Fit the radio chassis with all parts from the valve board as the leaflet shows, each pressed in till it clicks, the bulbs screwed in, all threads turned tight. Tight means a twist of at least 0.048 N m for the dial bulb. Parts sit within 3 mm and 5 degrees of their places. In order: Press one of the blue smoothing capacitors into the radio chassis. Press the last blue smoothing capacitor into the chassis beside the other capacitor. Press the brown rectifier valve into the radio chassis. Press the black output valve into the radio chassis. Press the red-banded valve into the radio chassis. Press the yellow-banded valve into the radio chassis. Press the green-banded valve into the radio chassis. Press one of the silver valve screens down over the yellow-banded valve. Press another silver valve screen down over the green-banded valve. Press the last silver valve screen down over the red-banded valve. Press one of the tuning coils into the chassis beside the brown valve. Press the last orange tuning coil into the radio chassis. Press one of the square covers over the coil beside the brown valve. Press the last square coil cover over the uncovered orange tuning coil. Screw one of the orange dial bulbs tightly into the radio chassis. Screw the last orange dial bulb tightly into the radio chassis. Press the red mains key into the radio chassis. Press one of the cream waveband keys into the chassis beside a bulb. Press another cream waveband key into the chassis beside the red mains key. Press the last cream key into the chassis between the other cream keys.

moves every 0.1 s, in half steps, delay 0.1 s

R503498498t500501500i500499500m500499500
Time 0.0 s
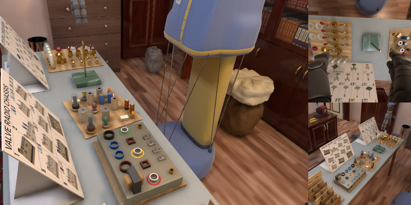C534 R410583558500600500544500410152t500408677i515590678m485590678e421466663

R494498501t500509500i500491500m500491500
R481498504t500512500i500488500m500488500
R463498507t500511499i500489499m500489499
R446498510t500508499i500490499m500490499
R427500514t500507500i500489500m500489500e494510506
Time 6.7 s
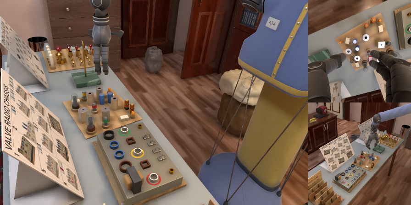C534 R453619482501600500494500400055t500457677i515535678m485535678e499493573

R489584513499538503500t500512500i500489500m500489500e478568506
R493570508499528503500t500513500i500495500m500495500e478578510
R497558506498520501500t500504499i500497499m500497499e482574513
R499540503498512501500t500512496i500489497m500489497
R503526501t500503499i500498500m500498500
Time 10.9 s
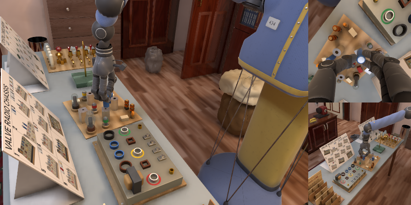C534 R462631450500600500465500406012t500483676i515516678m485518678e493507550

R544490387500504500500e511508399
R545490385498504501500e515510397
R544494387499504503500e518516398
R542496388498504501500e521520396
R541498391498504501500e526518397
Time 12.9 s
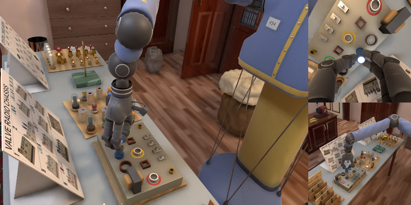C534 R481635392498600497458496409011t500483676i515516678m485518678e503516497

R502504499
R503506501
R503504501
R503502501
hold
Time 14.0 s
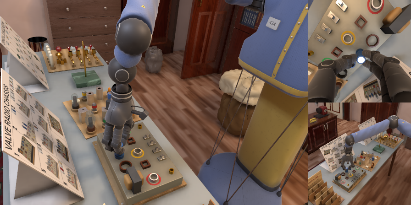C534 R481639392498600497458496409011t500483676i515515677m485518678e503518496

R502518499t500523489i500482492m500479491
R502522499t500527486i500480491m500478491
Rt500529485i500478490m500476490
R503518501t500529485
R503510501
R503502501
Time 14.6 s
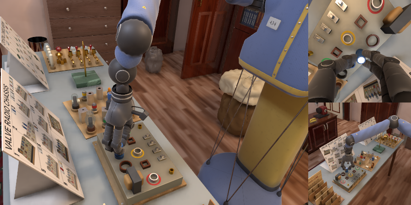C534 R481639392498600497458496409010t500483675i515515677m485518677e503518496

R503496501
R503492501
hold
R503492501
hold
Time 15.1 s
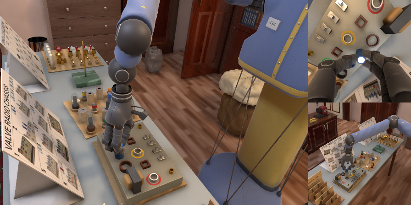C534 R481639392498600497458496409011t500483676i515515677m485518678e503518497

hold
Rt500515494i500488496m500487496
R502492499t500500499i500499500m500499500
Rt500499500i500501500m500501500
Rt500498500i500502500m500503500
Rt500497499i500504499m500504499
Rt500495499i500506499m500504499
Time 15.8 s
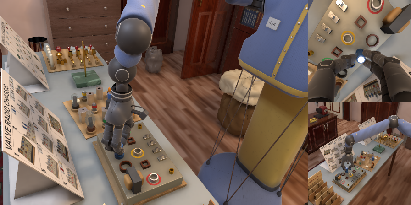C534 R481639392498600497458496409016t500480676i515518678m485520679e503518497

Rt500495500i500506499
Ri500505500
R504492500i500502501
R504480500t500499501i500500501
R503466505
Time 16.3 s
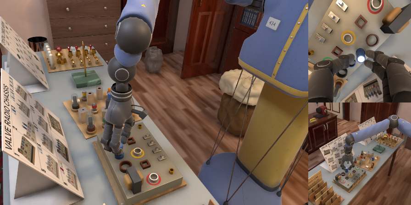C534 R481637392498600497458496409027t500475676i515525678m485524678e503517497

R499456514
R492456539e492472530
R486468568502500499500e483472558
R480482594
R475488609
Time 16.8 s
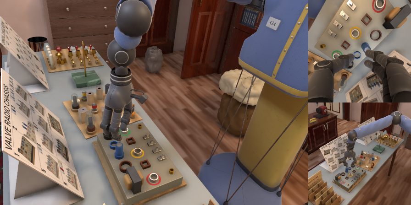C534 R479629401498600497458496409027t500474677i515524678m485524678e501510506

R474494616e473494598
R475496613503500498500e480492594
R475496613e483498595
R474500616e486500600
R476502615503502498500e490502596
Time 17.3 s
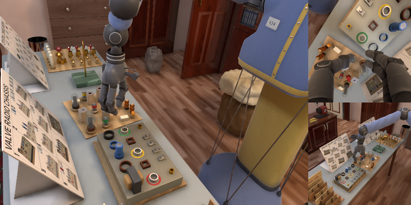C534 R472627433498600498458497409027t500474677i515524678m485524678e494507536

R475502613e494504594
R473506614e497506596
R474510616e501508594
R476514611e503512590
R479516600502500499500e505514578
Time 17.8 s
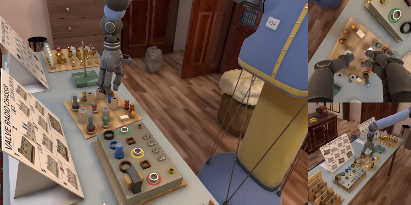C534 R464630469499600499457498410027t500474677i515524678m485524678e494507570

R483522583503500498500e504516560
R487524565e503520545
R493526543e501520530
R496526525e498520513
R501516509e498514504
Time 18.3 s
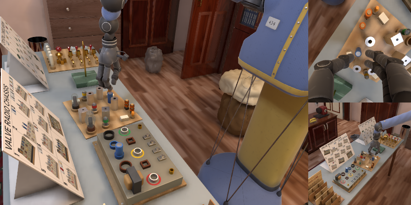C534 R460637488500600500457500410027t500474677i515524678m485524678e495511582

R503506501
hold
hold
R502512499
R502526499
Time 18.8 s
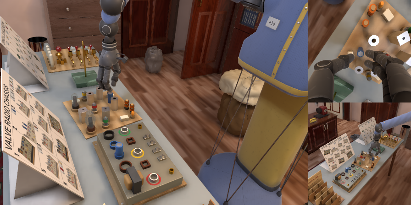C534 R460640488500600500457500410027t500474677i515524678m485524678e495513582

R502532499
R502532499
R504526500
R504516500
R503510501
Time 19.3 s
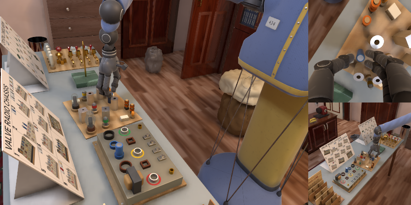C534 R460648488500600500457500410027t500474677i515524678m485524678e493518581

R502504499
hold
hold
hold
Rt500505500i500495500m500496501
hold
